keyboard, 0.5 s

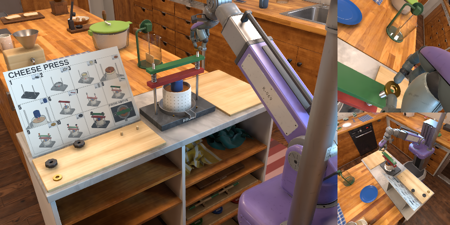R 99 449 1245, 0 100 0, -41 0 91, 4, tips 17 29 105, 18 65 105, 7 32 72, -8 29 65, -17 31 58. Camera 698, -2 50 86, 100 3 0

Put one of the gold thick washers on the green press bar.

> f5 s1 x4
